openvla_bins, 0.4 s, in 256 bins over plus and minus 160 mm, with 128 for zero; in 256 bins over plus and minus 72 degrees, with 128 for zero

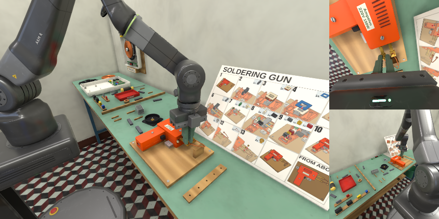R 80 104 518, 6 88 47, 92 -23 32, 8. Base. Camera 402, -5 -88 -47

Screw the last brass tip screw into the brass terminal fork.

128 128 128 132 201 166 0 128 128 128
